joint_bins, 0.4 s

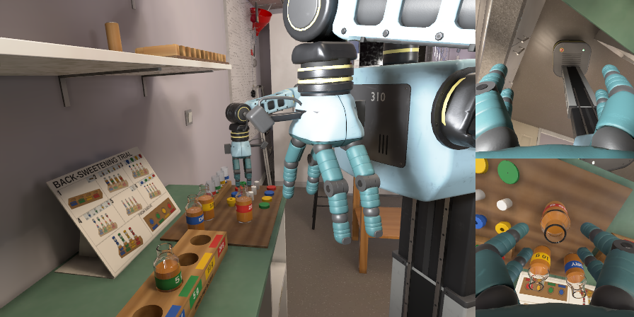R joints 85 119 -95 134 -95 81 116, 261 -443 161, 0 0 -100, 19 98 0, 62, tips 19 -39 131, 19 39 131, -19 39 131, -19 -39 131. L joints 113 64 -86 131 -66 101 -20, 331 200 330, 0 0 -100, 0 -100 0, 112, tips 19 66 131, 19 -66 131, -19 -66 131, -19 66 131. Torso joints 833. Base. Camera 517 514 485, -24 -94 -25, -96 26 -6

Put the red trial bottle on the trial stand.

116 113 93 115 102 90 135 127 127 132 128 128 124 128 128 124 128 128 132 128 128 128 128 127 128 128 128 255 128 128 128 128 128 128 128 128 128 128 128 128 127 128 128 128
